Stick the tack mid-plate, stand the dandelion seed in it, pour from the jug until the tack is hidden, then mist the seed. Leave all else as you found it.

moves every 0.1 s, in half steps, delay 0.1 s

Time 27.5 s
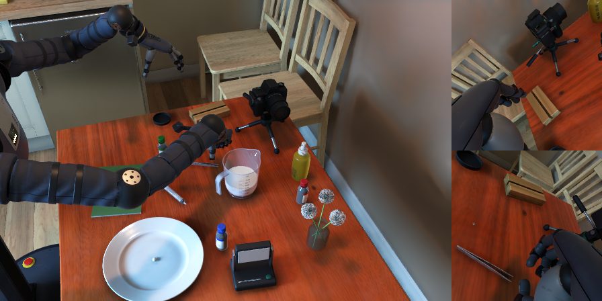C543 R491744508500600500515500599009t517530606i518564608m506543574r490540566l479539559e445688419 L449699558500600500404500472096t515512623i521394624m504397625r488395622l472396602e367693586

Lm502543453r502555450l507563472
Li498500500m502519463r502528451l505543453
R500500500 Lr501505472l502515460
Ll500500483
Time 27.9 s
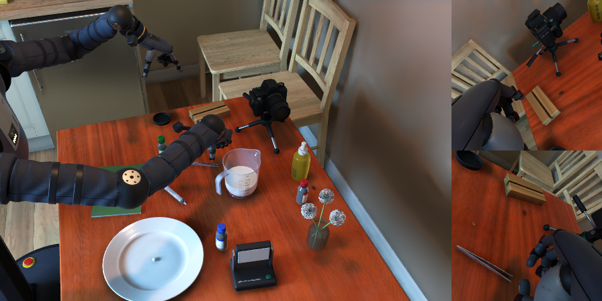C543 R491744508500600500515500599009t517530606i518564608m506543574r490540566l479539559e445688419 L449699558500600500404500472072t515512623i516396624m506455580r490460577l479461580e367693586

Lr500500497l501500497
R492508504 Lr500500498l501500498
R479522510 Ll500499497
R460540516 Ll500499497
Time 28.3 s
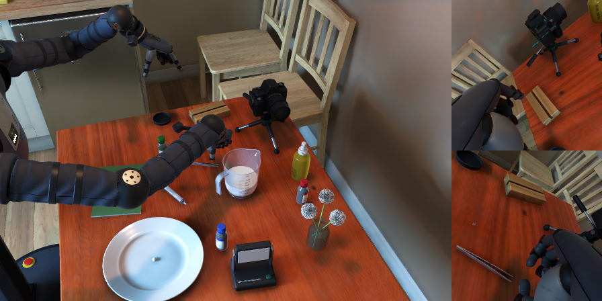C543 R490745508500600500515500599009t517530606i518564608m506543574r490540566l479539559e445688419 L449699558500600500404500472072t515512623i516395624m506457575r490460567l479462562e367693586

R442556521500498500500
R445560521500496500500
R464548514
R483536508
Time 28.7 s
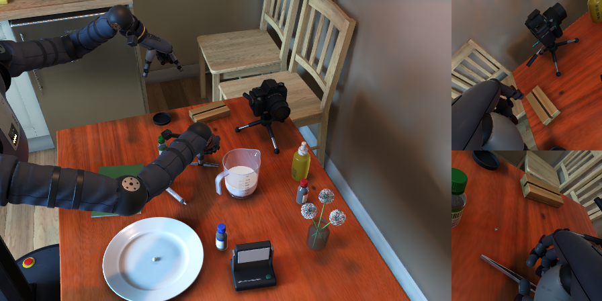C543 R480755512500600500514500599009t517530606i518564608m506543574r490540566l479539559e443694419 L449699558500600500404500472072t515512623i516395624m506457575r490460566l479461560e367693586

R493530503
R497522501
R500516500
R500510500
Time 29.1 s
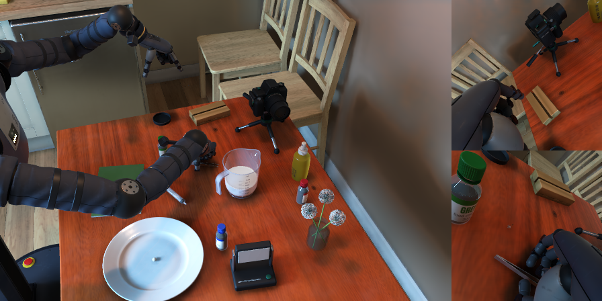C543 R478762513500600500513500599009t517530606i518564608m506543574r490540566l479539559e441698420 L449699558500600500404500472072t515512623i516395624m506457575r490460566l479461560e367693586

hold
hold
R501502498t500504500i500496501
Rt500505500
Ri500495500
